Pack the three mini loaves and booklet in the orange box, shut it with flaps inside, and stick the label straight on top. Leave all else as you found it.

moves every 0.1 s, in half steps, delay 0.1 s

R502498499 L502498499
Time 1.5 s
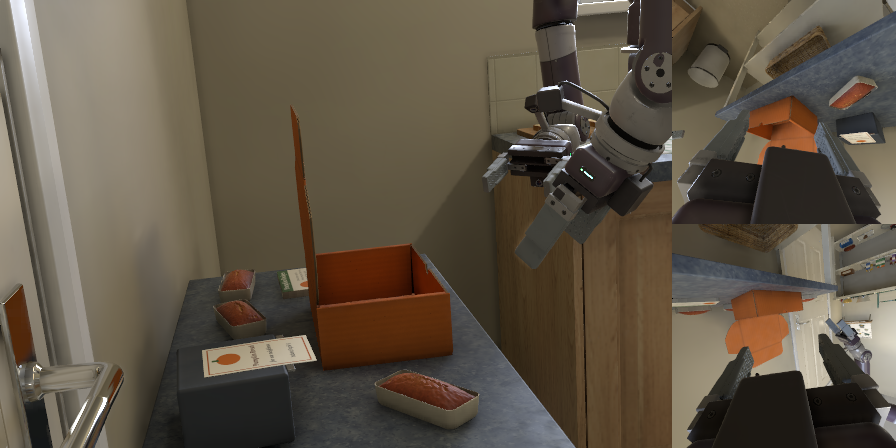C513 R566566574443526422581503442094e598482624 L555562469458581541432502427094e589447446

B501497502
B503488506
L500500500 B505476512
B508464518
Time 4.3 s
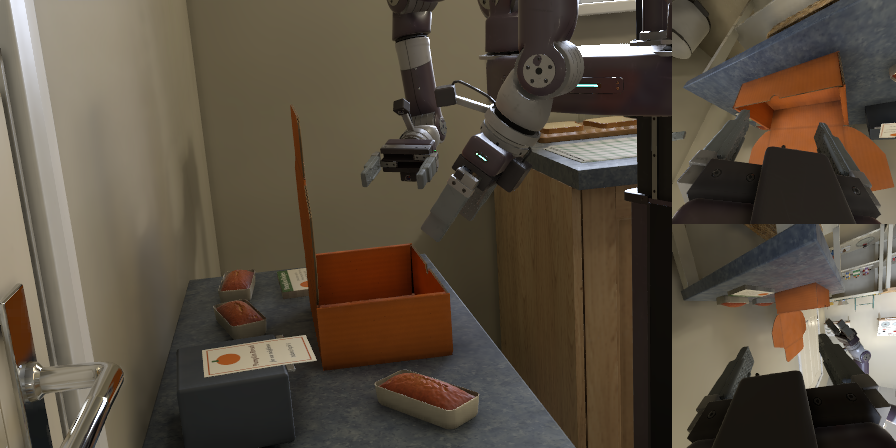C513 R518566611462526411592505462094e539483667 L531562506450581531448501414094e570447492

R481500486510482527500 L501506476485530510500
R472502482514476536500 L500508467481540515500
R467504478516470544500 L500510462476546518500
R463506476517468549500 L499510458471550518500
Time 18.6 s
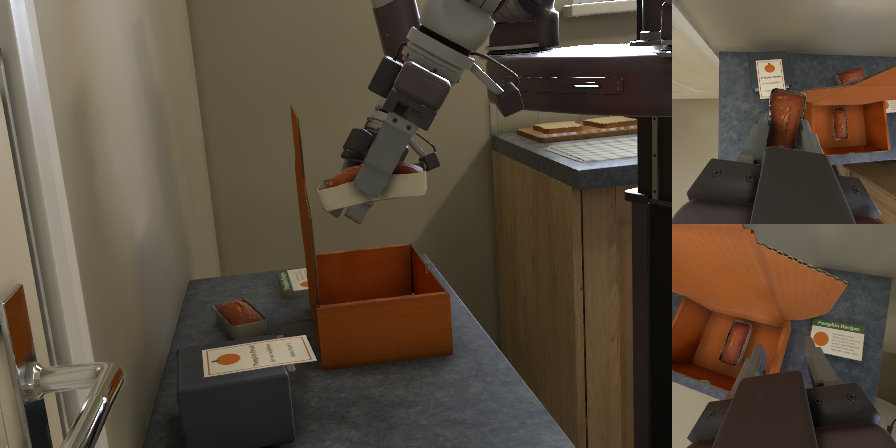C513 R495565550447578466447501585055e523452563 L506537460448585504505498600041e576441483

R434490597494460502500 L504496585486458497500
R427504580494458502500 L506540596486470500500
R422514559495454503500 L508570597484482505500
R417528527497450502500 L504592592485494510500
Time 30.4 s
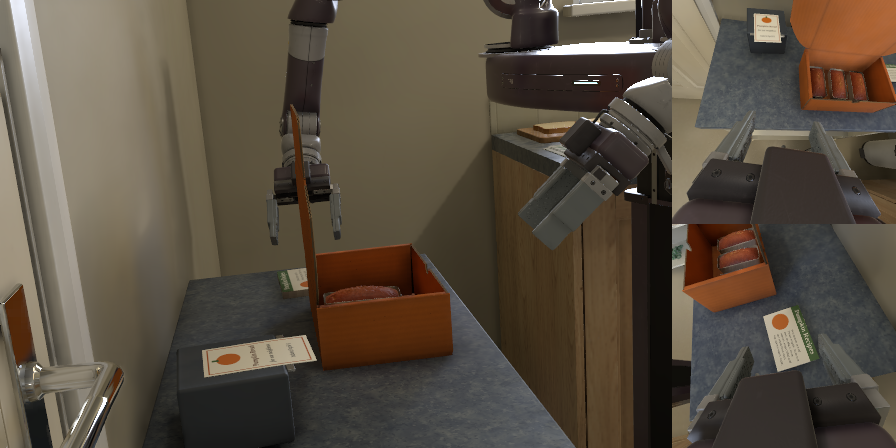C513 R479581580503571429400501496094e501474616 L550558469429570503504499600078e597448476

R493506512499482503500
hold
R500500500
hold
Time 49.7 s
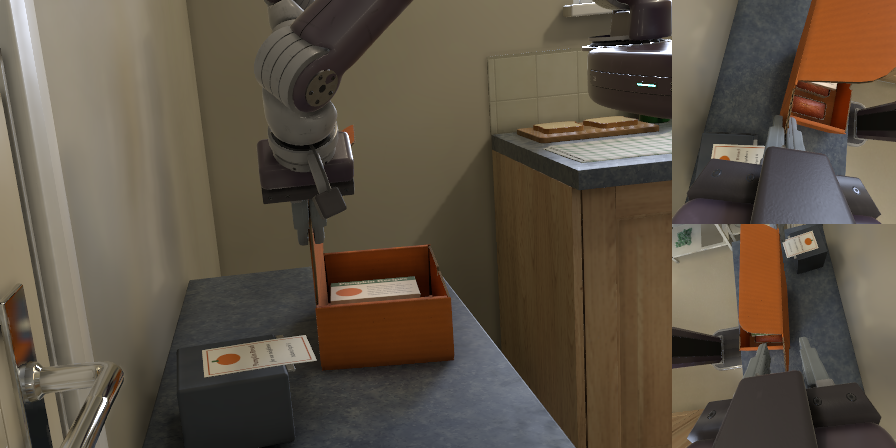C513 R486532547507581441401501490043e541449578 L489555476495581558600499510007e548470457

R477532553
R485520533
R496510517
hold
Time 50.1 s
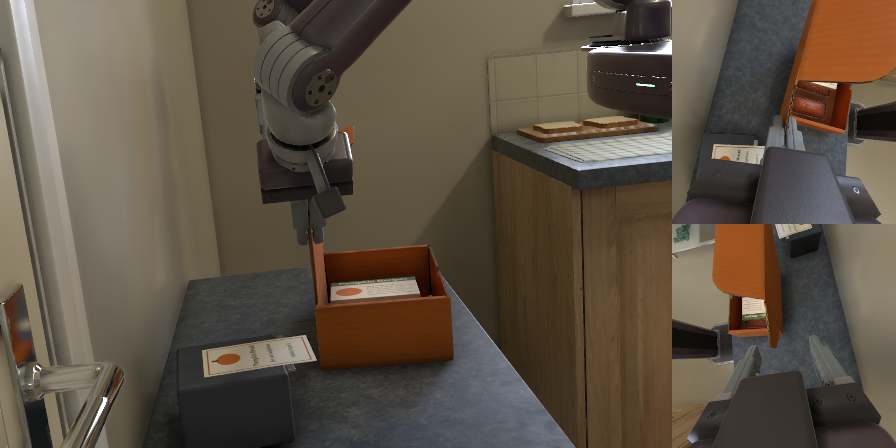C513 R480538559507580441401501489070e537459584 L489555476495581558600499510007e548470457

R501498502
hold
hold
hold
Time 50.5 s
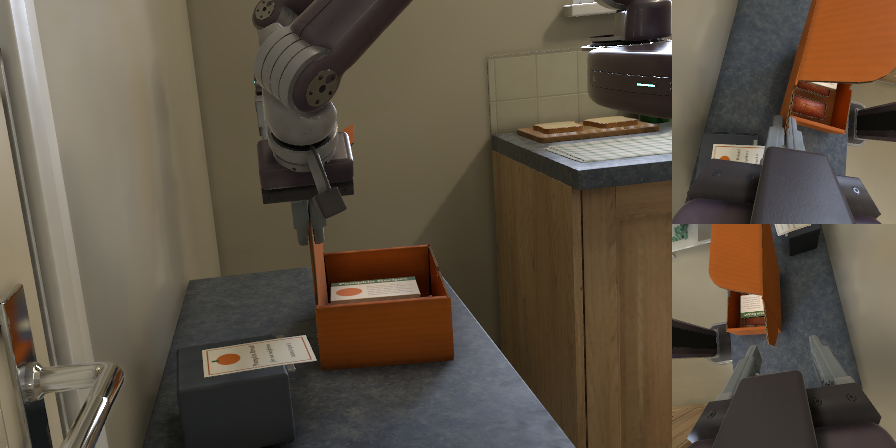C513 R480539559507581441401501490070e537460584 L489555476495581558600499510007e548470457

hold
R503498498
hold
R503498498
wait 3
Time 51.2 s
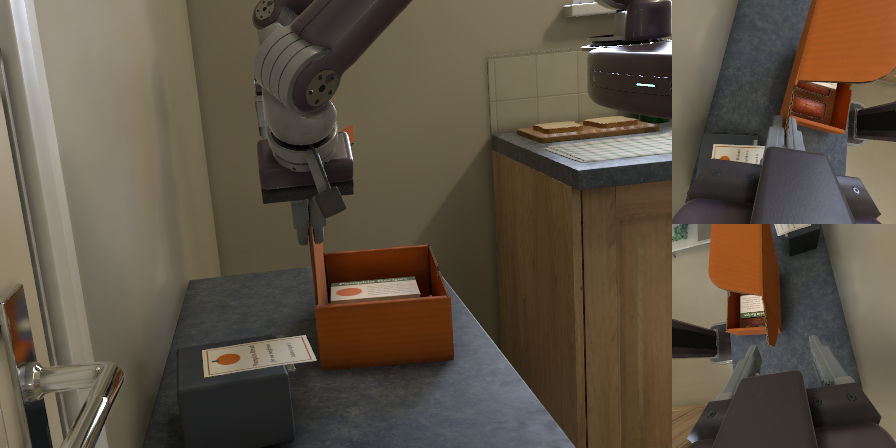C513 R480539559507581441401501490070e537459584 L489555476495581558600499510007e548470457

R512500500500504500500
R524502497500508500500
R536506493500512500500
R540514489501514502500
R531530478501512502500
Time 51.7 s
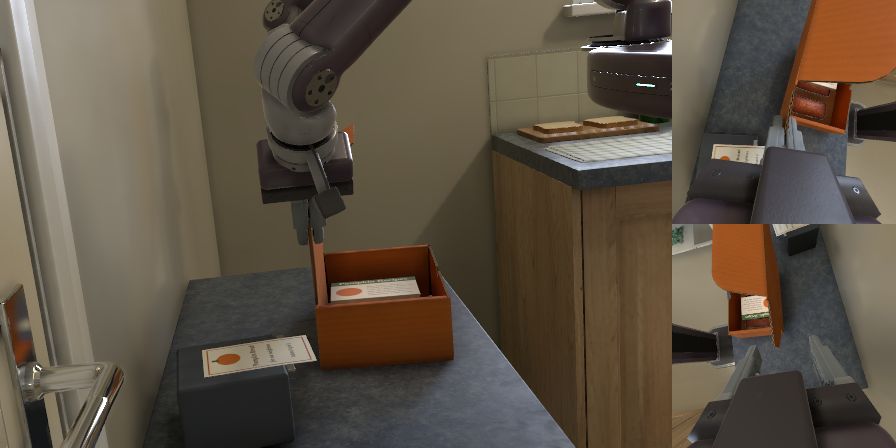C513 R484540558503581441400501495070e539455584 L489555476495581558600499510007e548470457

R516544469
R505550463
R503546467
R504536473
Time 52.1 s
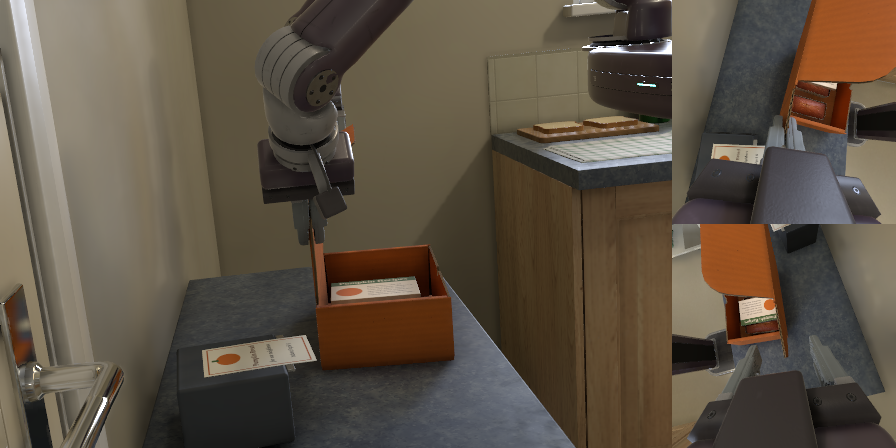C513 R488548552500581441400500500070e539455581 L489555476495581558600499510007e548470457

R504524481500500500500
R504510491
hold
hold
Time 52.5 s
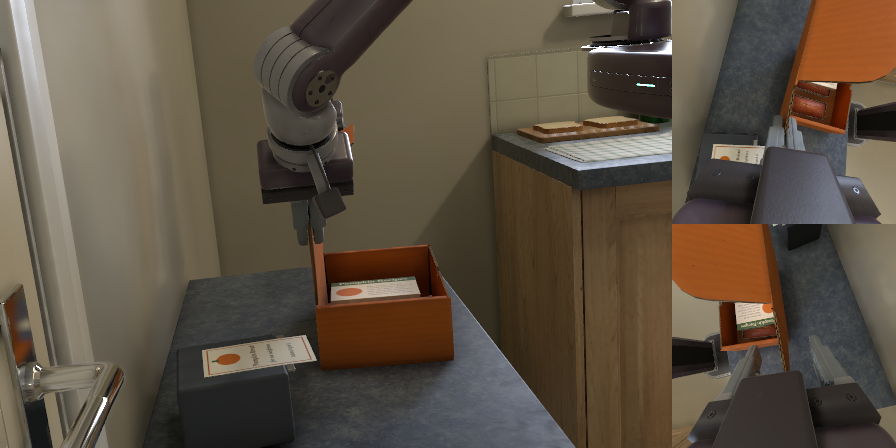C513 R488554548500581441400501500070e537459579 L489555476495581558600499510007e548470457

R503498501500500500460
R503498501500500500460
R502498499500500500460
R502498499500500500477
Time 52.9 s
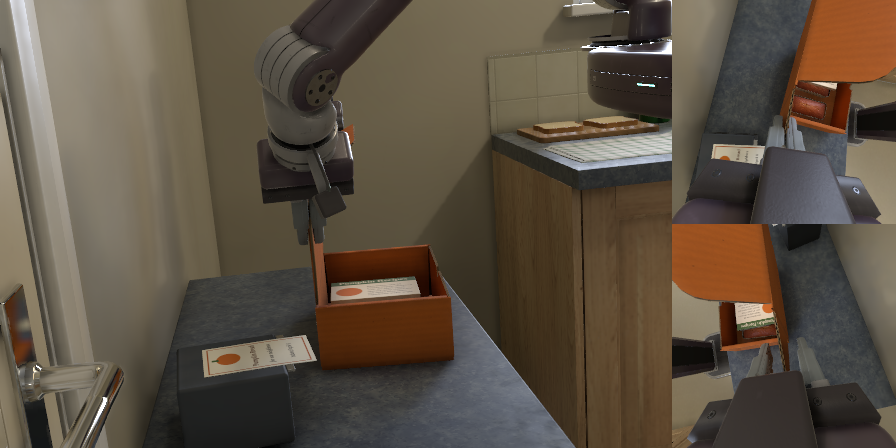C513 R488554548500581441400501500030e537459579 L489555476495581558600499510007e548470457

hold
R503498501500500500497
hold
hold
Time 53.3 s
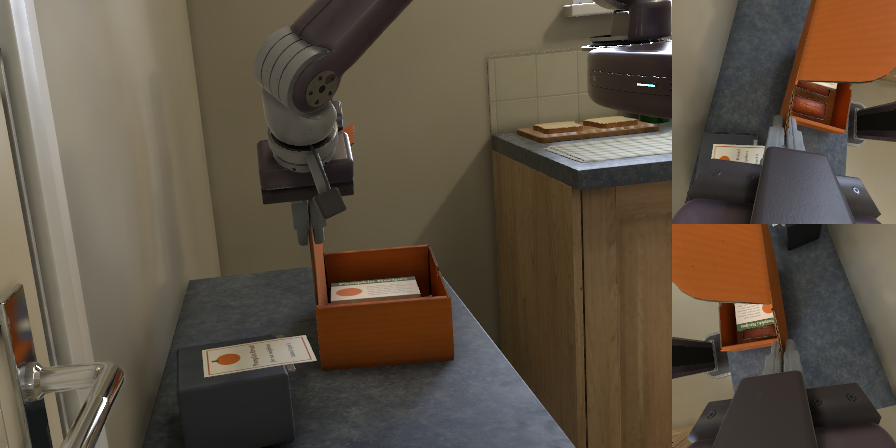C513 R488554548501581441400501500006e537459579 L489555476495581558600499510007e548470457

R504498500500506500500 L504498500500494500500
R507498500500514500500 L507498500500486500500
R512498500501526502500 L510498501501476502500
R515498498499538503500 L513498501501468502500
R518498495500544500500 L515498505500462500500
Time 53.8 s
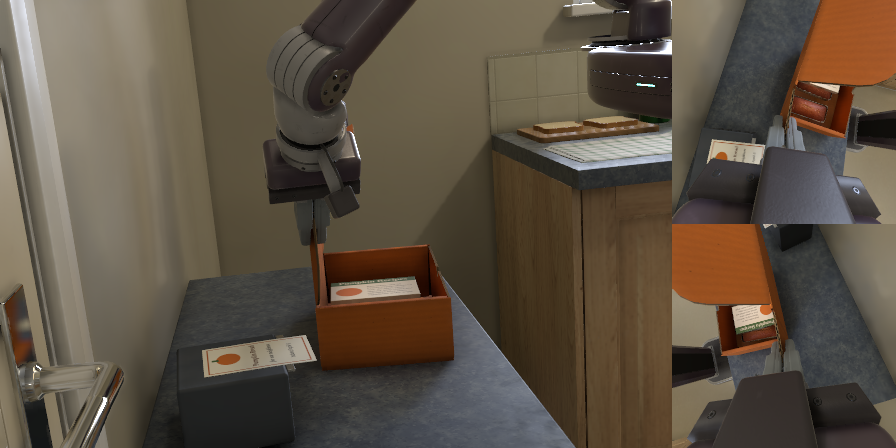C513 R488554548494581442401500510006e539456579 L489555476489581558598500519007e550466457

R518498495500546500500 L515498505500458500500
R519498493501546502500 L516498506501458502500
R519498493499548503500 L517498508499460503500
R521498492499546503500e522476474 L516498511499460503500
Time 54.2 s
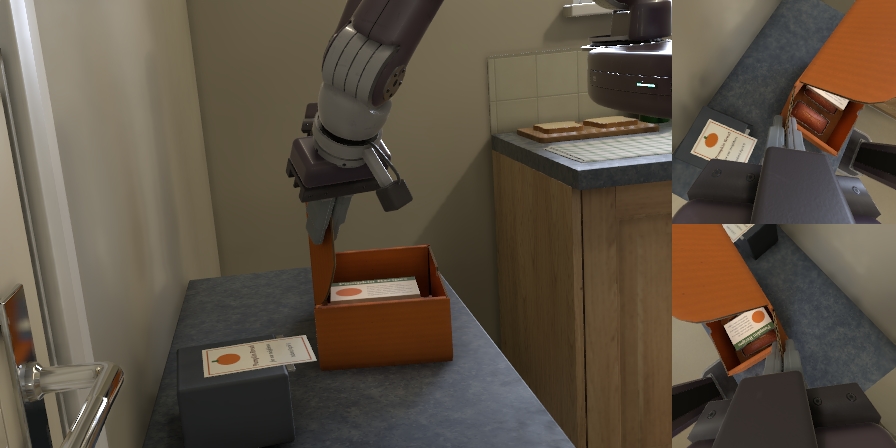C513 R491554547474580446409499542006e543449577 L492555476472580552588501547007e555458459

R520498490500546504500e516482469 L515498512500460504500e530480521
R520500487500546504500e507490477 L516498514502460506500e533490526
R519502485499546506500e502494477 L516500514503462508500e535496530
R518502484499544506500e499496472 L515500516503460508500e539500532
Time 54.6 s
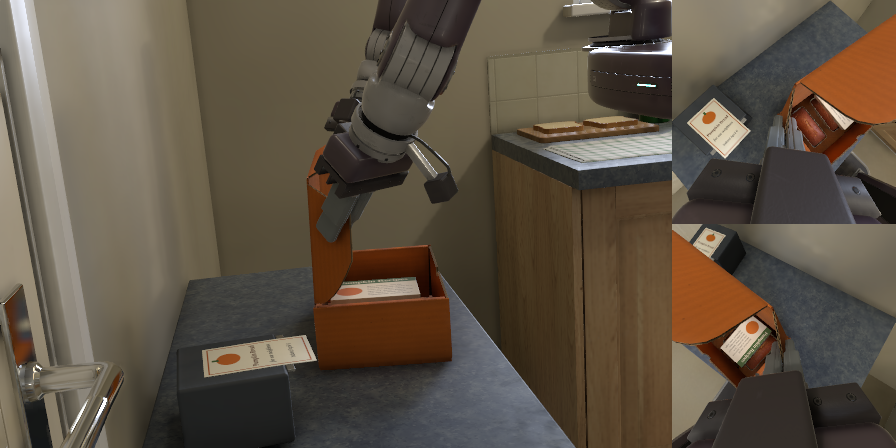C513 R495554546455579458429497571006e547445571 L495555478455579541570503571007e562453463

R518502484500544507500 L515500516504458510500
R515502483498544508500 L514500517505458511500
R515502483496544509500 L514500517505460511500
R514504481496544509500 L512500519506458513500
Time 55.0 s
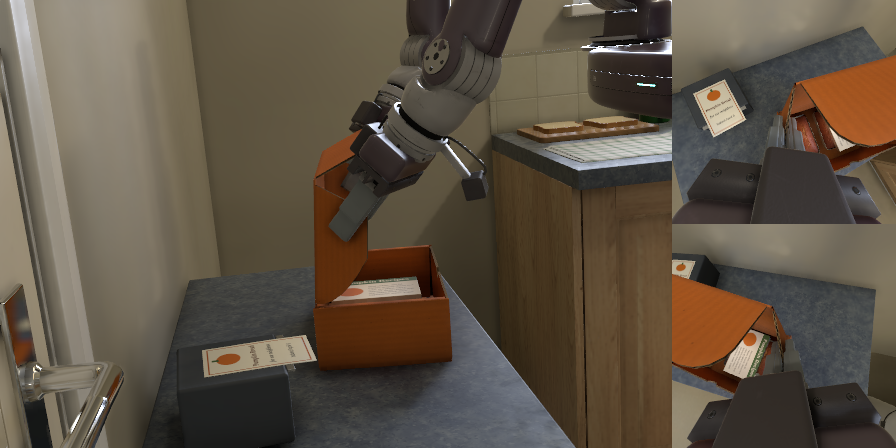C513 R498555543439575474457496590006e549444561 L498556480440576526544504590007e571454471

R511504481495544510500 L513500520506458513500e545524538
R511504481493542512500e506514458 L511502521509460513500e527518535
R511506481493540514500 L511504521508462516500e505510535
R515510483492536521500 L515508519508464521500e491512534
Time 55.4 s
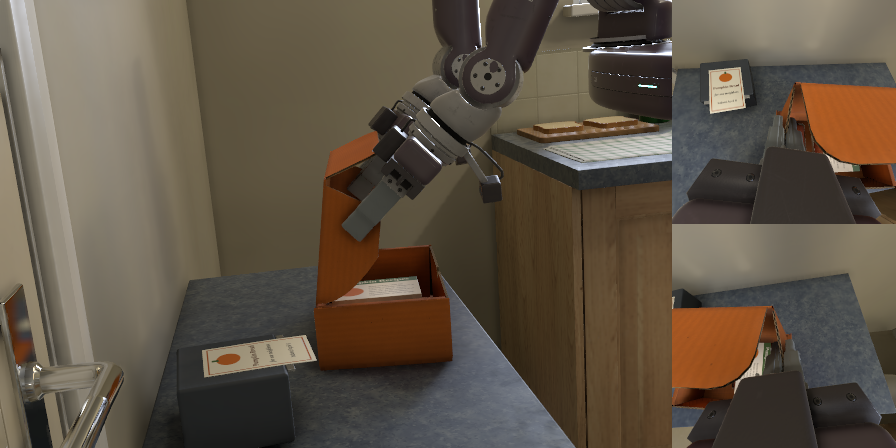C513 R501556541429570493489498599006e552448548 L501557483429570508512502599007e581459478

R521514484492530529500 L520512516507470529500
R524522489498514537500 L524520508501486535500
R526528493504500543500 L528526503497498540500
R527532497506494543500 L528532503494506542500
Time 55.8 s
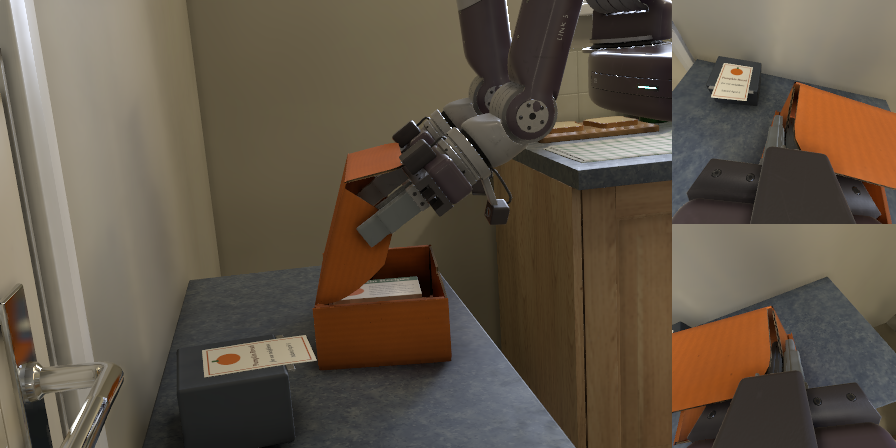C513 R505559539416553506510505599006e554459535 L505560485415553495492495600007e580465484

R525534498506492543500 L525532503494508542500
R522536498505492542500 L523534502494508542500
R519534497504492540500 L519532504494508539500
R515526498504494528500 L515524505495506529500
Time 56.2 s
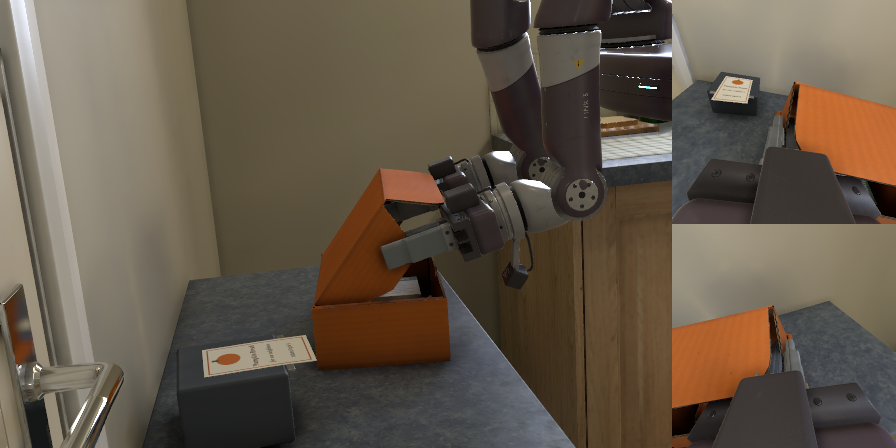C513 R510566539403523504505503600006e555486527 L510567484403523497496497600007e574485485

R511518498503496519500e554546537 L510516505496504519500e466554503
R508510497 L508508505e464524504
hold
L502498506
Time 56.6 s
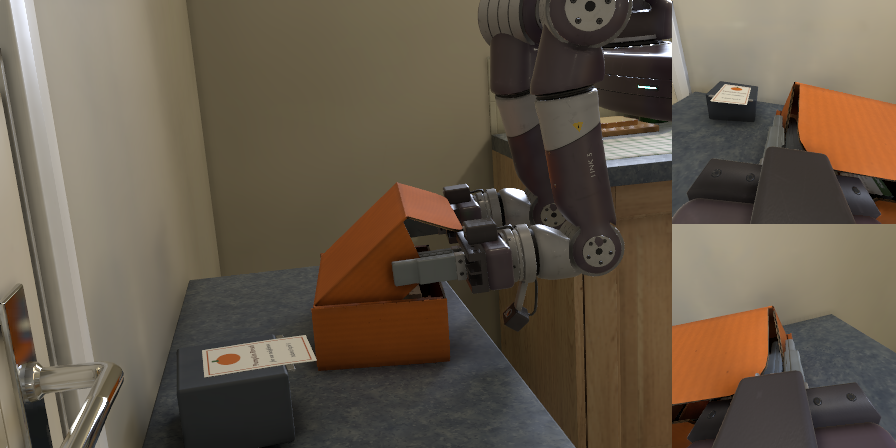C513 R512570539400506503503501600006e563499531 L512571484400506499499498600007e570498485

hold
hold
L499498506497502499522
hold
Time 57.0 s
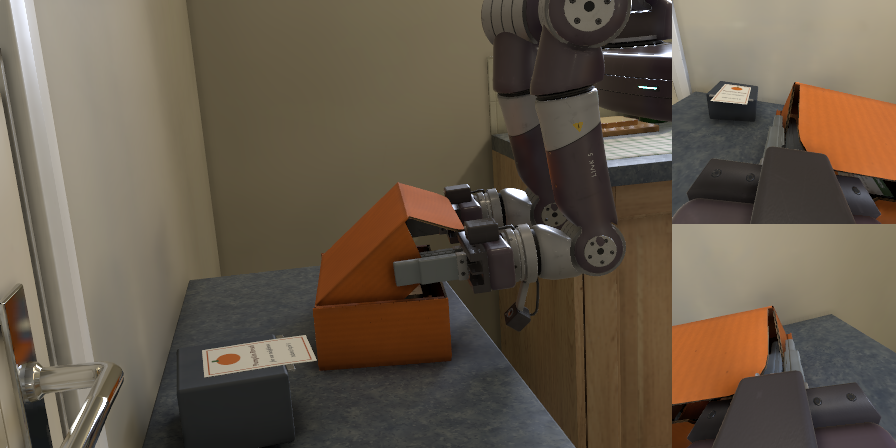C513 R512570539400506502503501600006e563499531 L512571484400507499499498600007e570498485

hold
hold
L504496502500500500500
L517496501e495498503
